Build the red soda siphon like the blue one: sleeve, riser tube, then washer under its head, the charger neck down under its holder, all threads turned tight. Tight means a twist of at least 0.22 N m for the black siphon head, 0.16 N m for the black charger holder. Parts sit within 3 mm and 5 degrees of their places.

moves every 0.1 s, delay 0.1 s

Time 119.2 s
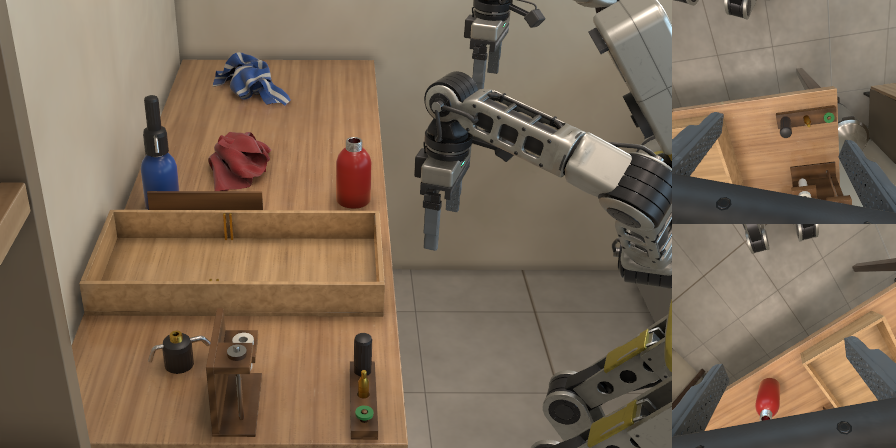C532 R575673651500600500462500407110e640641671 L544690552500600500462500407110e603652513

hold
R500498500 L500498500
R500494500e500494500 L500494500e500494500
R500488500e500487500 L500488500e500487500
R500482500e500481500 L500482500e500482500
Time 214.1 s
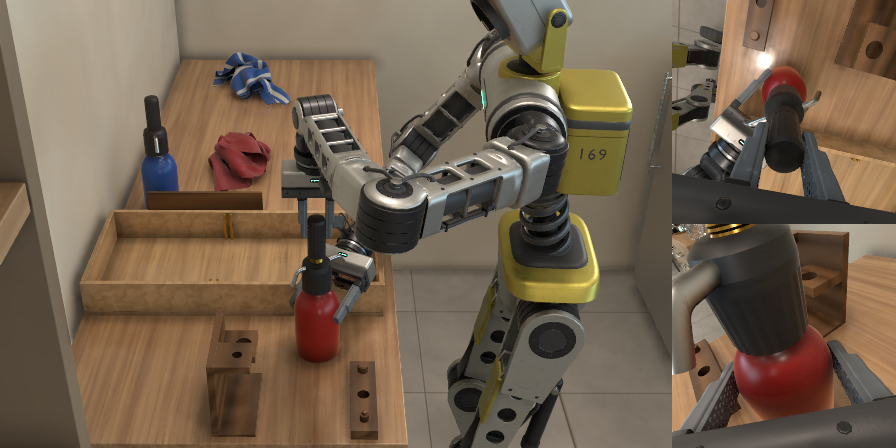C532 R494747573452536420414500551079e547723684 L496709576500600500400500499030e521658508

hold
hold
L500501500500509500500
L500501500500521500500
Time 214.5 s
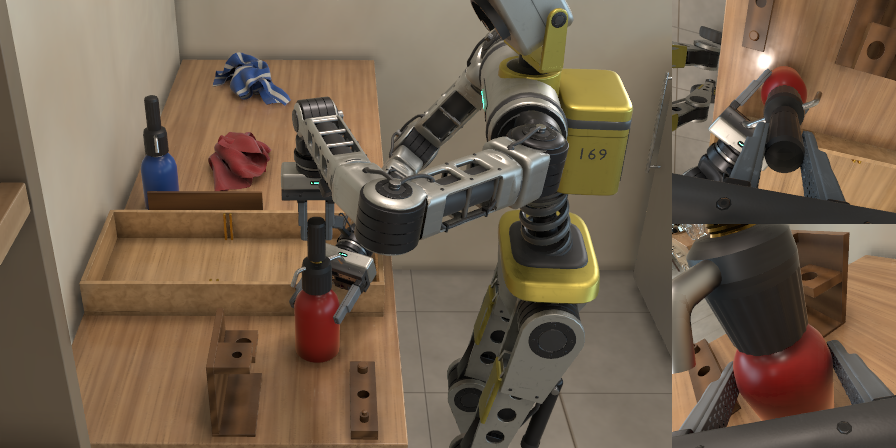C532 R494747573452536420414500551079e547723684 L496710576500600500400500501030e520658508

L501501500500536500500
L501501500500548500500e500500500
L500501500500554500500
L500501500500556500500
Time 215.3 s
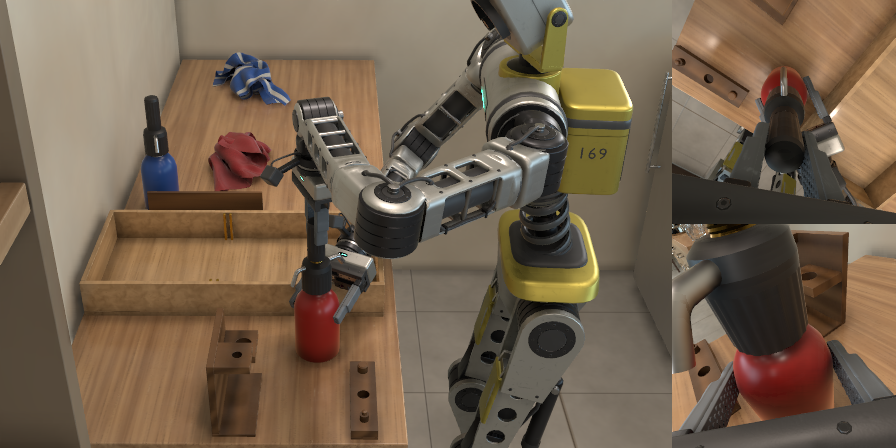C532 R494747573452536420414500552079e547723684 L496710576500600500484500599030e520660508

L500501500500556500500
L500501500500556500500
L500501501500557500500e500499500
L500501501500557500500
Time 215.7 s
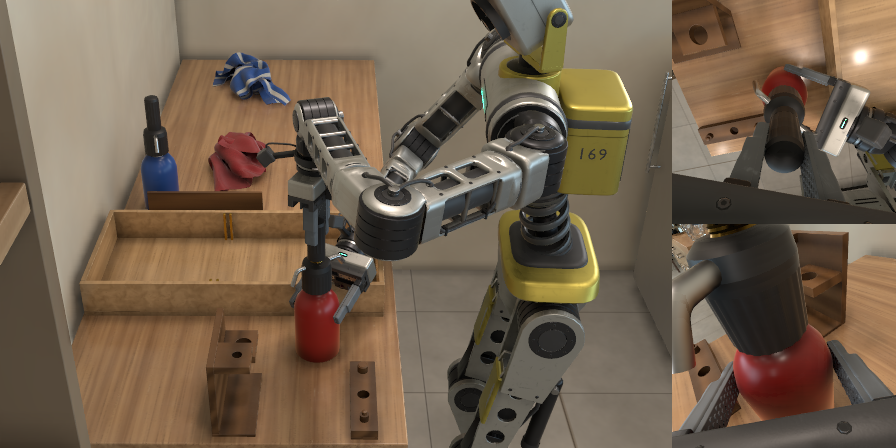C532 R494747573452536420414500552079e547723684 L496710575500600500562500578030e520660508

L500501501500556500500
L500501501500556500500
L500501501500556500500
L500501501500556500500
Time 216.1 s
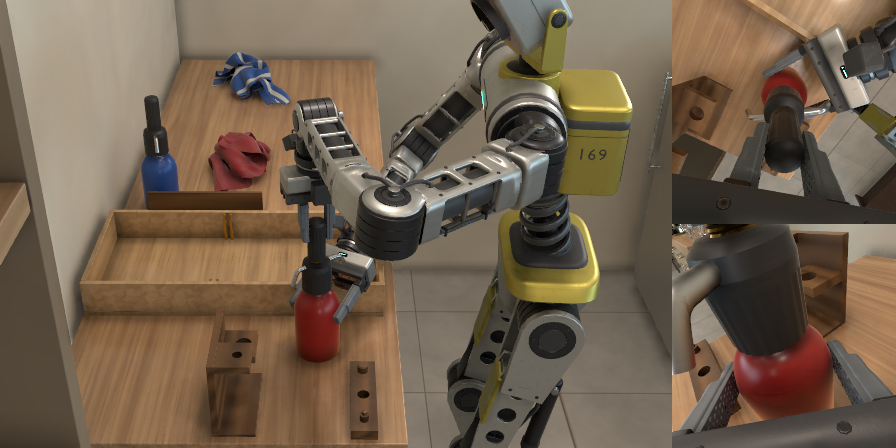C532 R494747573452536420414500552079e547723684 L496710576500600500600500506030e520661508

L501501500500556500500e501499499
L501501500500557500500
L501501501500557500500
L500501501500556500500
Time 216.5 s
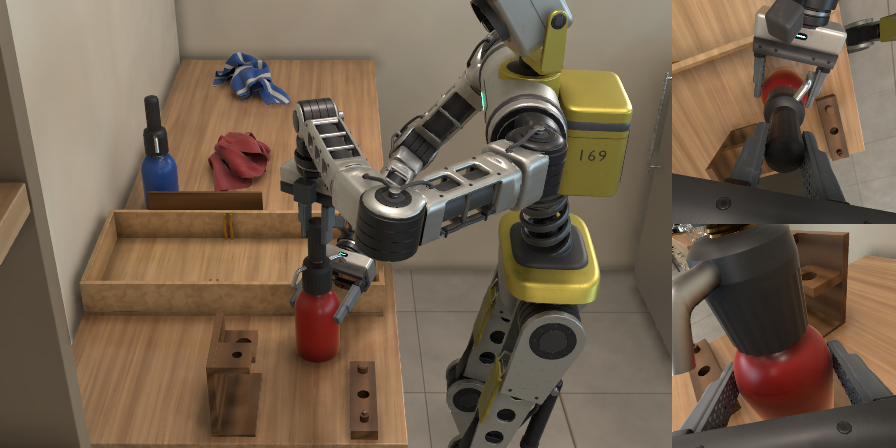C532 R494747573452536420414500551079e547723684 L496710575499600500571500430030e520661508

L500501501500556500500
L500501500500556500500
L501501500500556500500e500500500
L501501500500556500500
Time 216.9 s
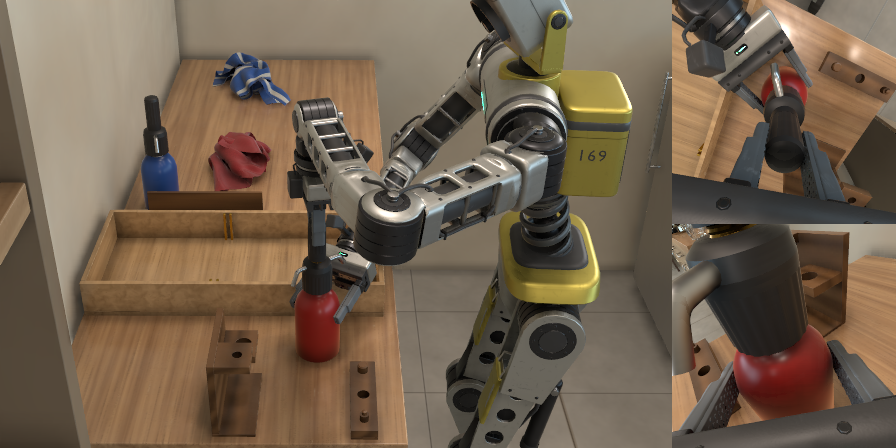C532 R494747573452536420414500551079e547723684 L495710576500600500497500400030e520662508

L501501500500556500500
L500501500500553500500
L500501500500541500500
L501501500500528500512
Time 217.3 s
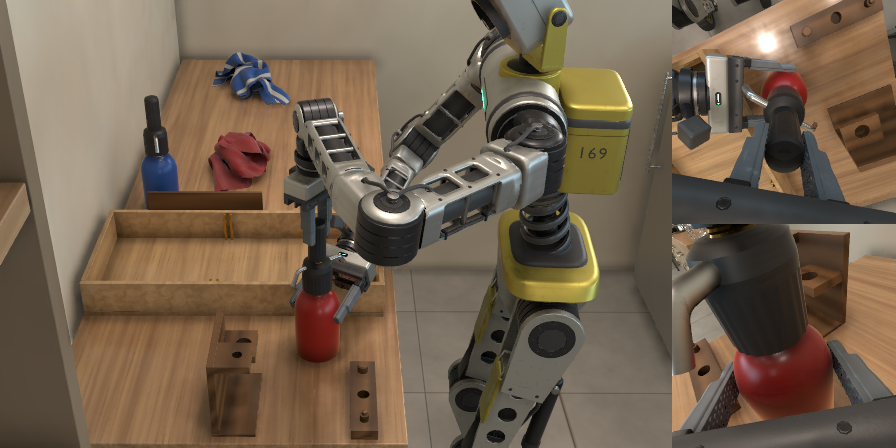C532 R494747573452537420414500551079e547722684 L496710576500600500427500432030e520663508

L501501500500515500500
hold
hold
hold
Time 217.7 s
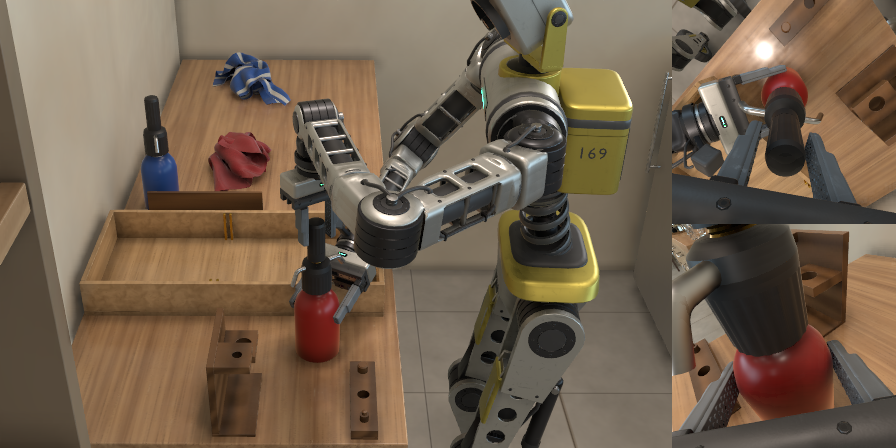C532 R494747573452537420414500551079e547722684 L496710576500600500415500447042e520663508

hold
Re501501500 L500500500500490500500e500496500
L500500500500478500500
L500499500500463500500
L500499500500451500500
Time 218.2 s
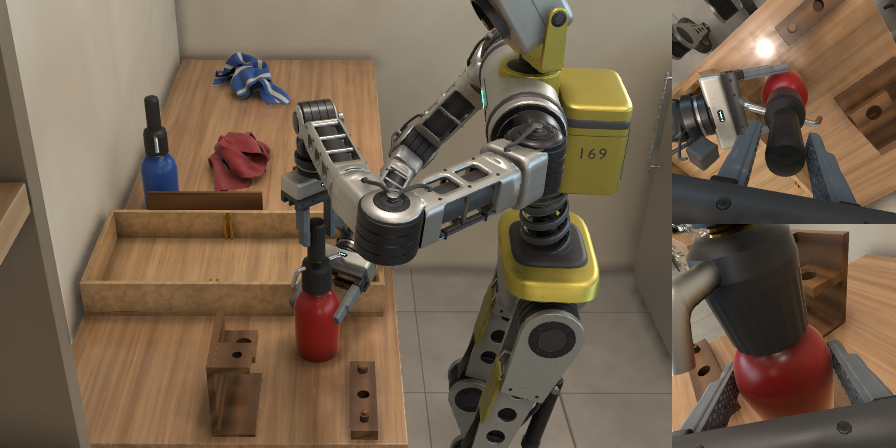C532 R494747573452537420414500551079e547722684 L496710576500600500429500429042e520662508

L500500500500444500500
L500500500500442500500
L500500500500442500500e501496499
L500499500500442500500
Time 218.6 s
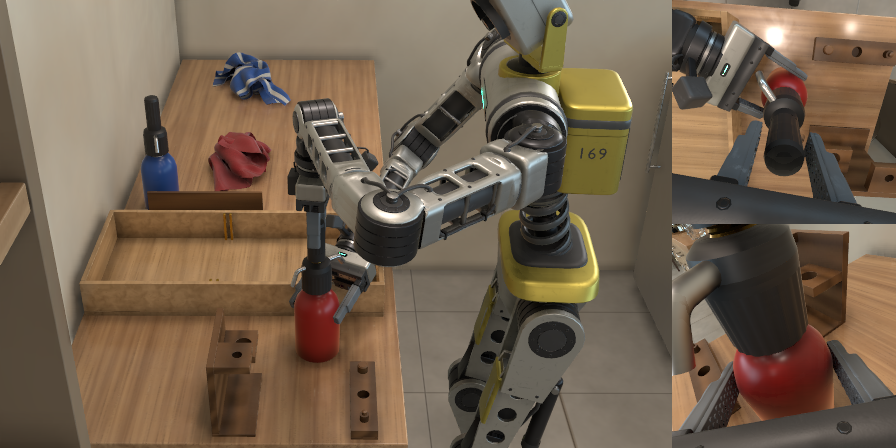C532 R494747573452537420414500551079e547723684 L496710576500600500504500400042e520662508

L500499500500442500500
L500499500501442500500
L500500500501442500500
L501500500500441500500e500498500
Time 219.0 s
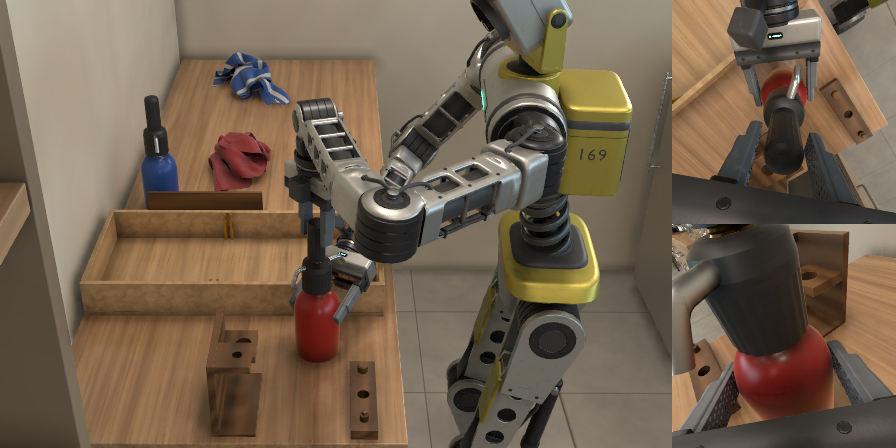C532 R494747573452537420414500551079e547723684 L496710576500600500579500438042e520662508

L501500500500441500500
L500500501500442500500
L500500500500442500500e500498500
L500499500500442500500
